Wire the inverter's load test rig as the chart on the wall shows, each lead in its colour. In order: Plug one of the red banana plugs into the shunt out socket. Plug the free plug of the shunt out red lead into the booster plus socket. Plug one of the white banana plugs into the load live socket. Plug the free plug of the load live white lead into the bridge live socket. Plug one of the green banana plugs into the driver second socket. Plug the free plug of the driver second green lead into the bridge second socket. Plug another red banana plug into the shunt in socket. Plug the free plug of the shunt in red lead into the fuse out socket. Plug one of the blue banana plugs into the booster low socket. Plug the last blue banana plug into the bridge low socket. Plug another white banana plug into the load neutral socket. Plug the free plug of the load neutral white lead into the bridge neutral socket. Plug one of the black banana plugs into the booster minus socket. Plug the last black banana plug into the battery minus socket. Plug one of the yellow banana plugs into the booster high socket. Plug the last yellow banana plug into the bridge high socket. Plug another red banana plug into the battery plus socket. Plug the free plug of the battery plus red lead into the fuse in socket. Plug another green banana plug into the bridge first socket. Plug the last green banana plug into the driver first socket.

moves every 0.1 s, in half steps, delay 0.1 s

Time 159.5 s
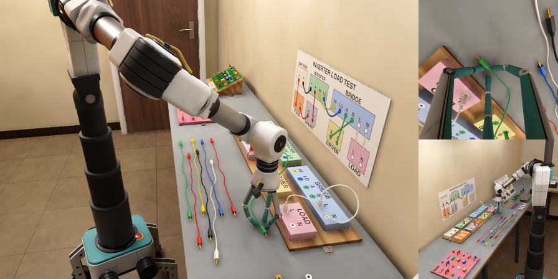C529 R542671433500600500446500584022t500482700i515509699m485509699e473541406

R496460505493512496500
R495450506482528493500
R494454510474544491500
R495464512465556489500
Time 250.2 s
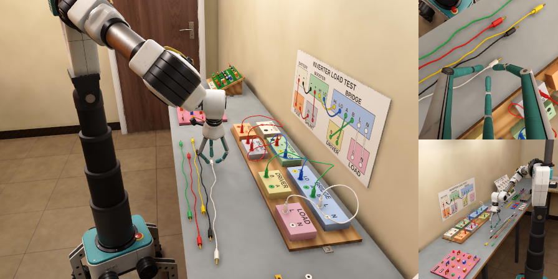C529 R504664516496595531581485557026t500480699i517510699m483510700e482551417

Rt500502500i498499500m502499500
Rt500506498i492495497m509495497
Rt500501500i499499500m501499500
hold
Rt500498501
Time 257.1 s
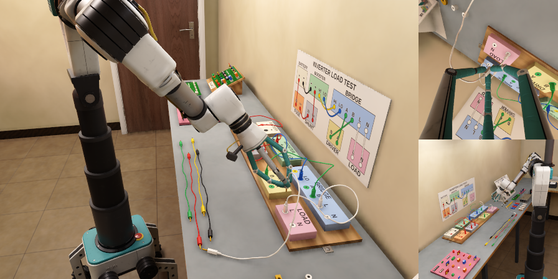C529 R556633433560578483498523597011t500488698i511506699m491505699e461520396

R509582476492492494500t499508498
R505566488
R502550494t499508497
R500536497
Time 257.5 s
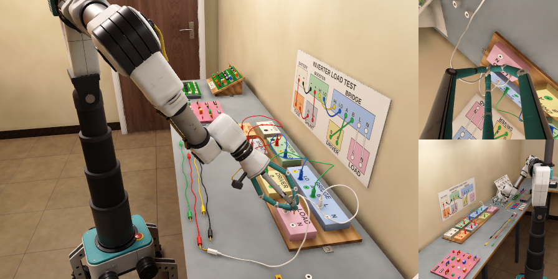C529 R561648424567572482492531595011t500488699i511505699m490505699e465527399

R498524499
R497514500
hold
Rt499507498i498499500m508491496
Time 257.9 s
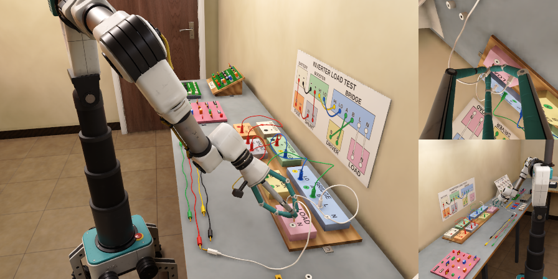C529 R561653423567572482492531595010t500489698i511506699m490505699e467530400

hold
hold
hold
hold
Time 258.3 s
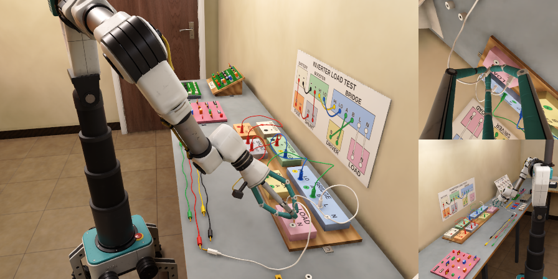C529 R561653423567572482492531595011t500488698i511506699m490505699e468531400

hold
R499500502499500507500
R500502500500498516500
R502504501500496518500
R502504501502496517500
R503506503
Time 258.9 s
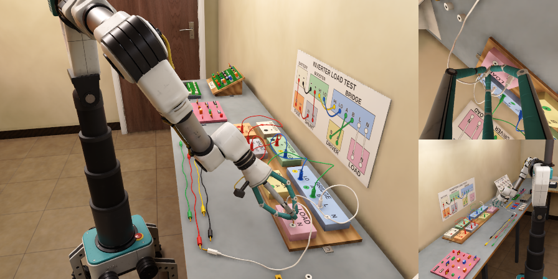C529 R561655423563576483489530595011t500488698i511506699m490505699e468530400

R503506503501498506500
R500506503
R499504502499500504500
R501502498501500514500
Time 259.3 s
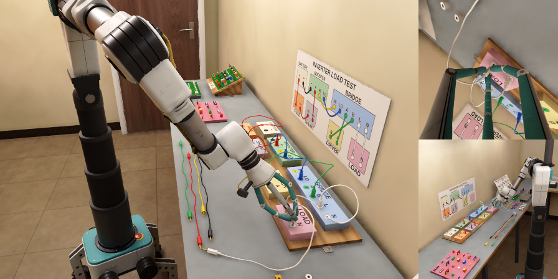C529 R562656424559579484486529595011t500488698i511506699m490505699e468531401

R505498497505500525500
R508494496509500536500
R508492496511500543500
R507492498513500544500
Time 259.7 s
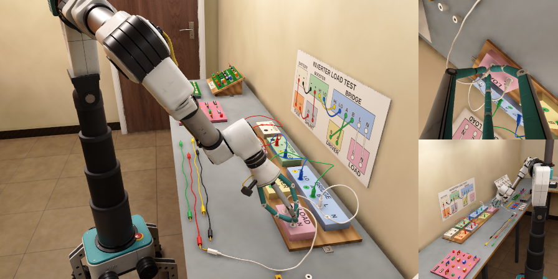C529 R562657423551585485484526595011t500488698i511506699m490505699e469530401

R506494502513500544500t499507498i498499499
R501496506509500533500t499507498
R496496507506500521500
Rt499506498
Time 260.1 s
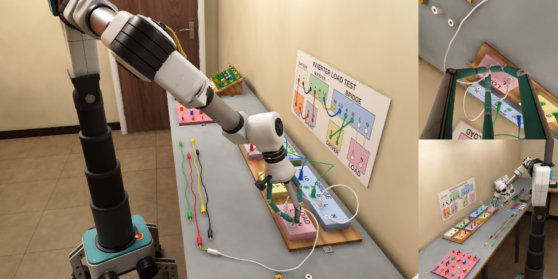C529 R563657423533594490479517596010t500489698i511506699m490505699e472531403

hold
hold
hold
hold
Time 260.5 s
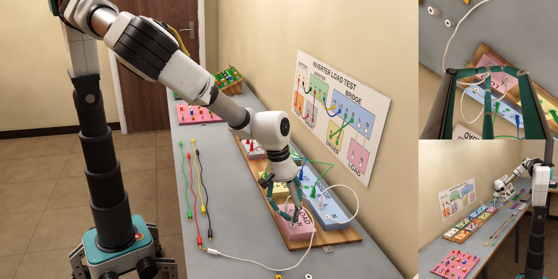C529 R562657423527596492478514597009t500489698i510506699m491504698e473531404

hold
hold
R496500502
hold
hold
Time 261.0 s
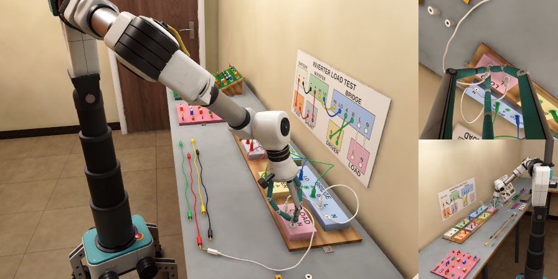C529 R562657424527596492478514597009t500489698i510506699m491504698e473531404

R496500502t499512496i491494497m515489493
R496502502t499520492i479487491m524483487
R496508502t499528487i470482484m534478480
R496514502t499529486i469481483m536477478
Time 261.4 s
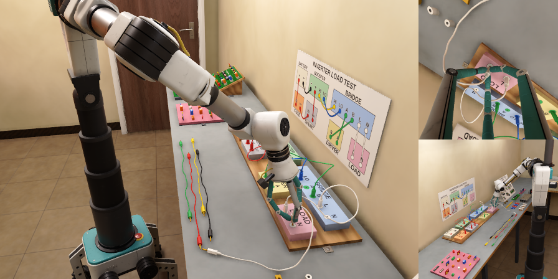C529 R562657424527596492478514597007t500490698i509505699m491503698e473531404

R497522500t499528487i470481483
R497528500t499527487m536477477
R497530500t499527487m537477477
R496530502t499527488i473480485
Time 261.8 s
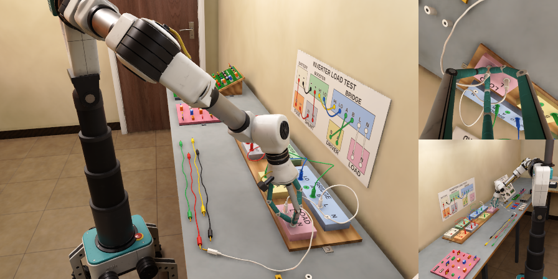C529 R562660423527596492479514597006t500491697i507506697m490502698e474532404

R497526503
R497520503i468479481m538483479
hold
hold
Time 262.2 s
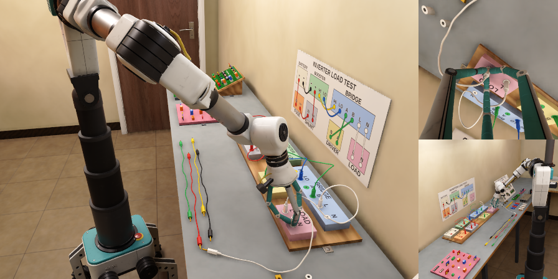C529 R562661423527596492479514597006t500491697i506506697m489500698e474533405

R499510502t500521491i476484487m530487485
R499500502t500507498i492494497m511495497
R499496502t500499500i501500500m500500501
R497492503t500499500i501501500m499500500
R497492503t500499500i502501500m499501499
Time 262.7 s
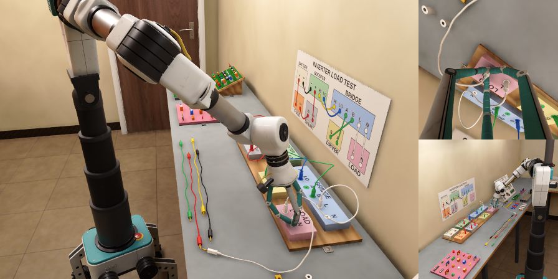C529 R562661423527596492479514597008t500489697i506506697m488501699e474533405

Rt500498500i502501500m499501499
Rt500498500i503501500m498502500
Rt500498500
Ri501500500m499501500
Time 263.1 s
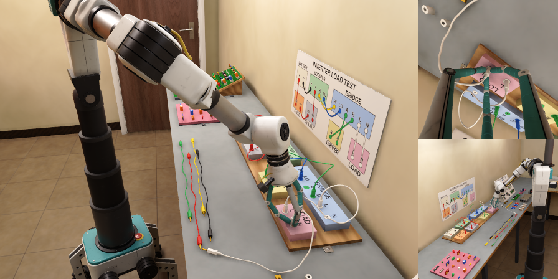C529 R562660424527596492478514597013t500487697i509508697m486502698e474533405

Rt500499500i502501500m498502500
Rt500498501i504501501m498504500
Rt500497502i505501502m498505501
R497484500t500496502i505501502m499504501
R494462501
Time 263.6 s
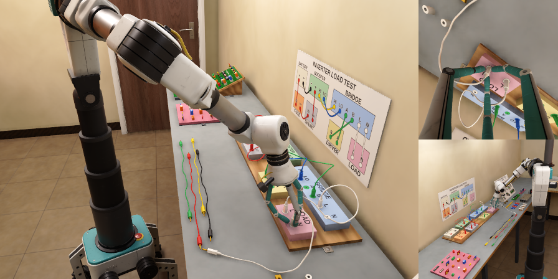C529 R562660424527596492478514597020t500484698i513509698m484507698e474533405

R493430499502500501500m500502501
R488396498502500504500t500499500
R481368492506502515500m500501500
R467352483508502530500
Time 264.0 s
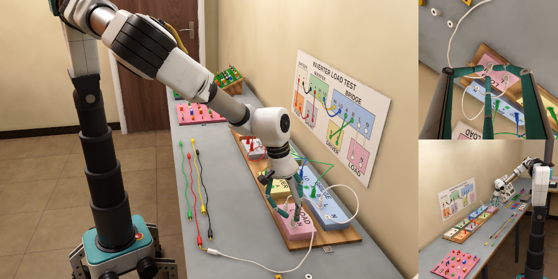C529 R562652423526596493479513597025t500481699i516510699m483510700e471529402

R441374474514504543500
R406424463516502550500
R380488457516502550500
R371542452516502547500
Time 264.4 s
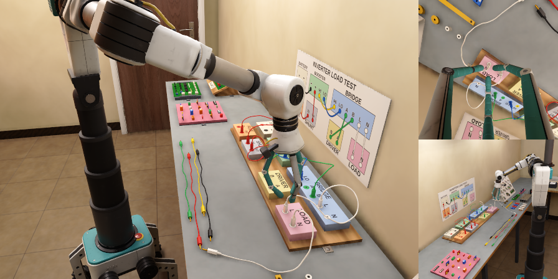C529 R554633420509600498479504598025t500481699i516510699m483510699e465522398

R374580452512504541500
R381602453510504537500
R391606456510504532500
R403598461509502526500
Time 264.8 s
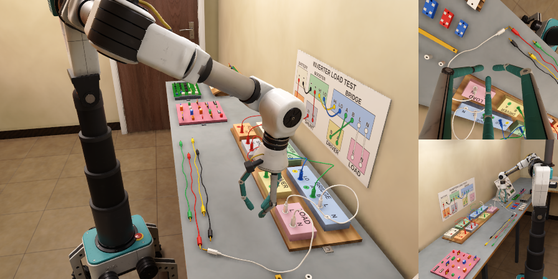C529 R533642413486599505481492598025t500481699i516510699m483510699e464522398

R414584465506502521500
R429568472504500514500
R443554481502500510500
R455540486
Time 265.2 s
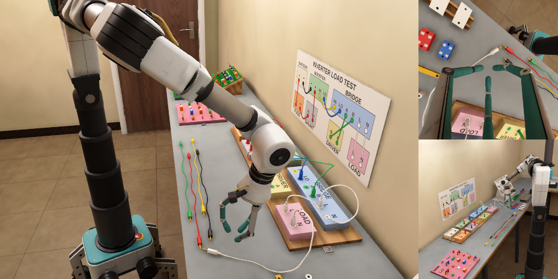C529 R520656408474596510483486597025t500481699i516510699m483510699e467525399

R465530489
R474520491
R481514495
hold
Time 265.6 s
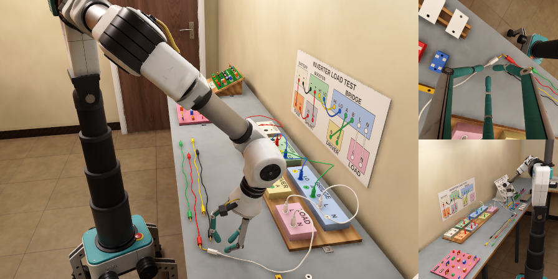C529 R512663405471595510483484597025t500481699i516510699m483510699e468527400

hold
hold
R496496502
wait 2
Rt500503499i497498499m504498499
Rt500512496i486491495m515491494
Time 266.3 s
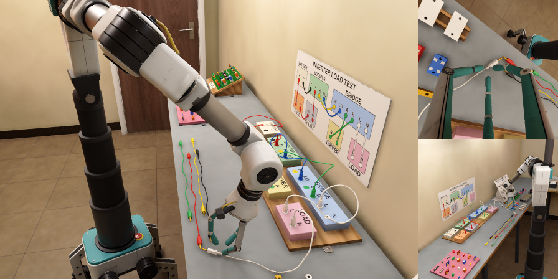C529 R511664405471595510483484597025t500481699i516510699m483510699e467527400

Rt500504499i496497499m505497499
Rt500512497i485491495m515491495
Rt500493503i508505504m491505504
Ri508505503
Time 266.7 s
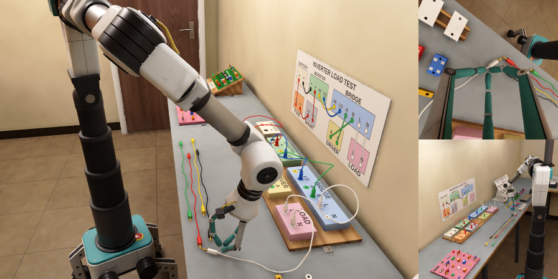C529 R511664405471595510483484597005t500489697i507504696m493504697e467527400

hold
hold
hold
hold
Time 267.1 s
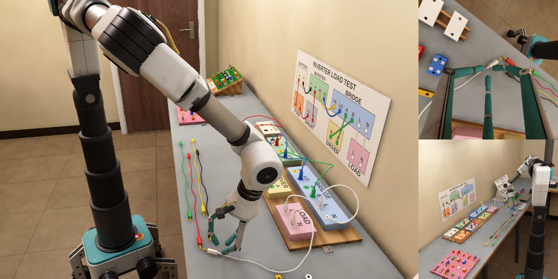C529 R511664405471595510483484597022t500482700i515509699m485509700e467527400

R489502504
R481508507
R471514510
R467518512
R470522511
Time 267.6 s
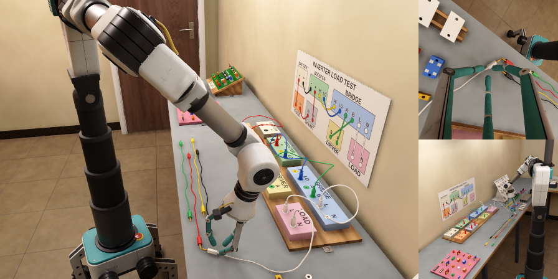C529 R509666405471595510483484597022t500482700i515509699m485509700e467527400

R477522509
R486520507
R492516504
R496512502
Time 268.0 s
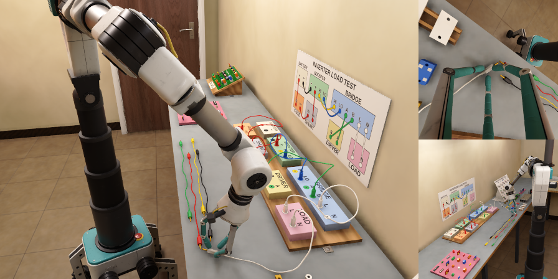C529 R506669407471595510483484597022t500482700i515509699m485509700e467528400

R494510501
R490508502
R485506506
R485506506
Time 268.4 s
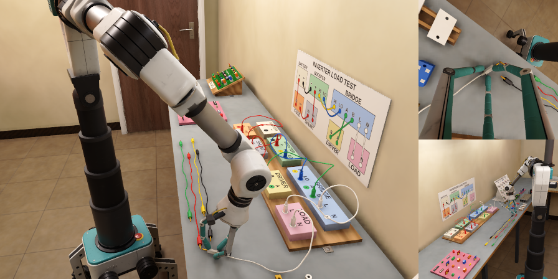C529 R505670407471595510483484597022t500482700i515509698m485509700e468529400

Ri501500502
hold
hold
R495502503499500502500
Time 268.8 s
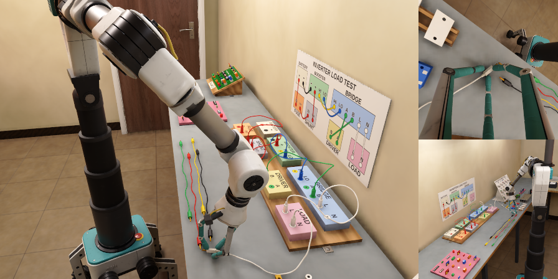C529 R504671407471595510483484597023t500483699i516509699m485509699e468528400

Ri499499501
Rt500501500i500499501m501500500
R494506501502500510500t500505500m504498500
R496508499508500522500i501500500
R497510500510500532500t500504500i501500500m504497500
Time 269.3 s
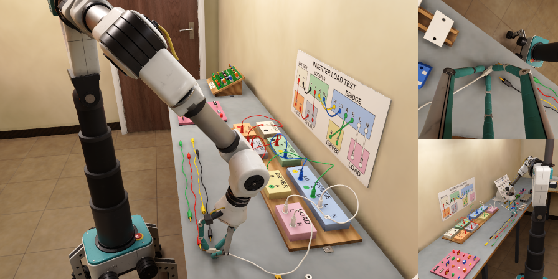C529 R504671407470595510484485597020t500484699i515509700m486508699e468529400

R497510503512500536500t500499500m503497500
R495510506511500530500t500501500i496497499
Rt500508498i485492495m510492496
Rt500516495i478487491m518487491
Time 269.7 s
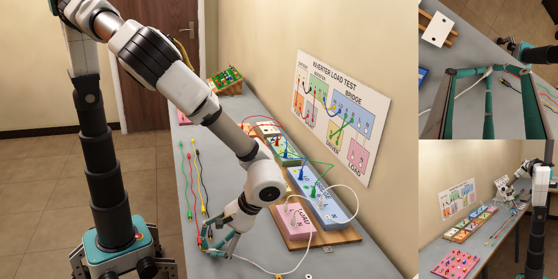C529 R504671407455588515487477597015t500488698i516509700m491507699e475538406

Rt500519493i476486489m523484488
R492500506t500517493
R494496508t500516494
R494486508i478486490
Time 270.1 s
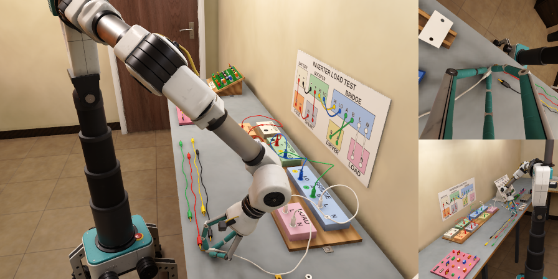C529 R503671407451586516488475596010t500491697i512508699m492506698e476540408

R495476506
R496462502t500512495i483489492m516487492
R496450502t500510497i485490494m513489494
R496456502
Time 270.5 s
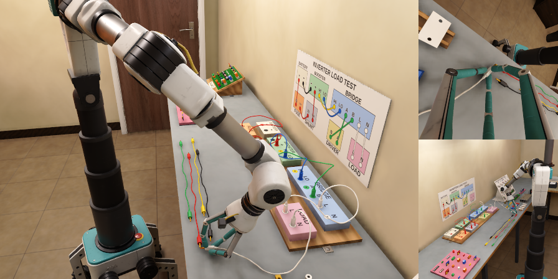C529 R503670408451586516488475596010t500491698i512508699m492506698e475538407

Ri486490494
Rt500512496i486491494
hold
R497494500
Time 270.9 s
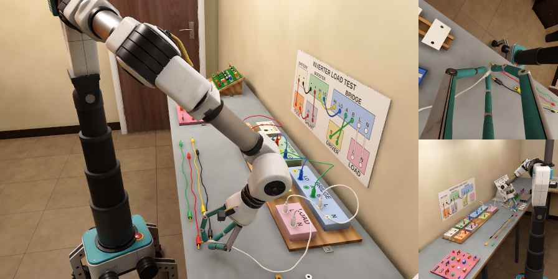C529 R503664408451586517488475596011t500489698i513507699m491506698e473534405

hold
R497496500
hold
hold
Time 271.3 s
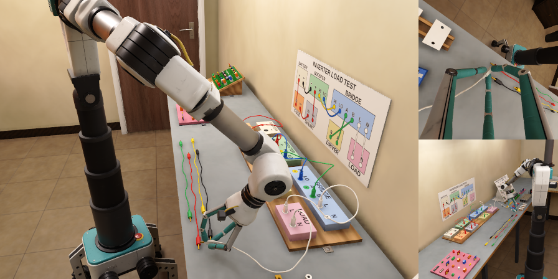C529 R503664408451586517488475596011t500489698i513507699m491506698e473534404

R503472503t500510497i487491495m512489495
R510444506498500496500t500509497i489492495m510490495
R521404509496502489500t500508498i491493496m508491496
R527376515491504480500t500508498i492494497m507492497
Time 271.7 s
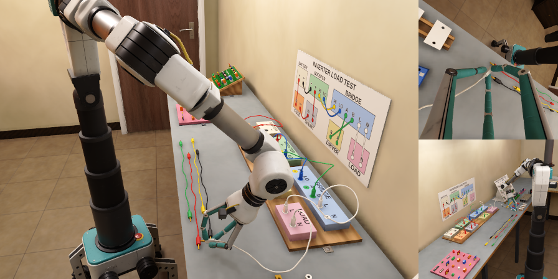C529 R503661408451586516488475596011t500489698i512507699m491505698e472533404

R541354519486504467500i493495497m507493497
R555348525482506456500
R581362534478506448500t500507497i494495497m506494497e421432463
R603384542478506445500t500508497m507493497
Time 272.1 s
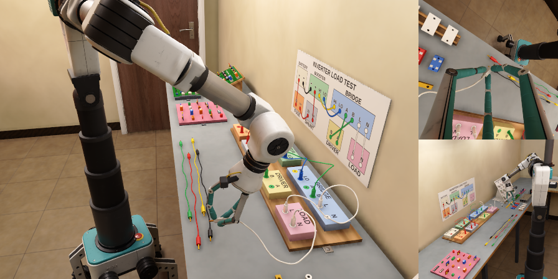C529 R510642410465593511487483598011t500489699i513507699m490505698e461519396

R626412548478506442500t500507498i495496498m506494498
R640436551478506442500i494495498m506493497
R648458553478508442500
R651472556478508442500i495496498m506494497
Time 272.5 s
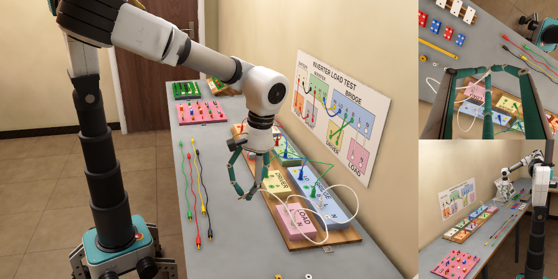C529 R527628414490599501487497599012t500489699i513507699m490505699e454513393

R653484557478506442500t499508497i494495497m507493496
R653494557478506442500t499509497i492494497m508492496
R653504557476506441500t499510496i491493496m510491495
R651516556476506441500t499510497
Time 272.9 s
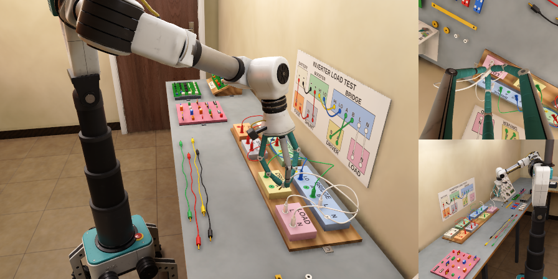C529 R556624422523596487493515599011t500489699i513507699m490505698e461518396

R640548551476506441500t499510497m510492496
R619580545478506445500t499510497
R583606535483504455500
R550614524487502466500e546588554
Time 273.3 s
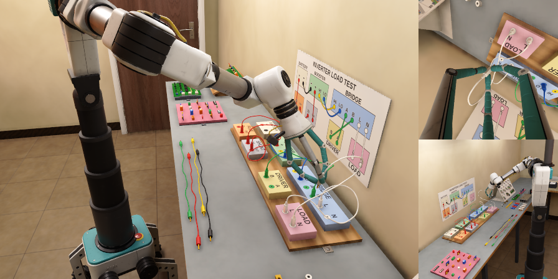C529 R578627428546585476502526596011t500489698i513506699m491505698e473530404

R523604514492500478500e535568545
R509588505495500488500
R503568503t500506498i492496497m508496497
R502552501
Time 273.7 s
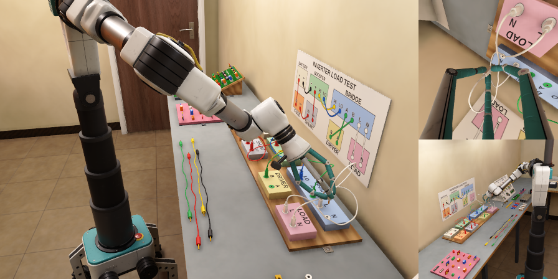C529 R589645432560573469509532594011t500489698i513506699m491505698e480542411

R499538502
R499526502
R499514502
hold
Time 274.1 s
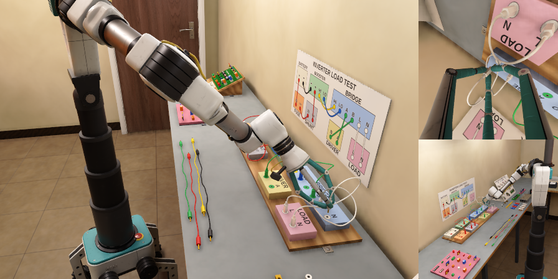C529 R589652432561573469509532594011t500489698i513507699m491506698e481546414

hold
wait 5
R497494500
hold
hold
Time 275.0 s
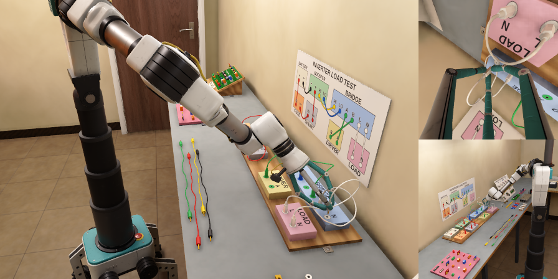C529 R590653432561573469509532594011t500489698i513507699m491506698e482547415

hold
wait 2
R496502502
R494508501
R493512502497498500500
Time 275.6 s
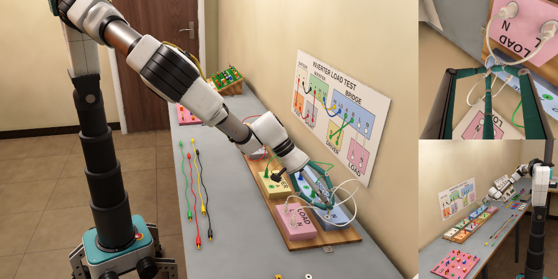C529 R590653432561573469509532594011t500489698i513507699m491506698e481547415

R496510502
R499510502
R503508503
R502508501
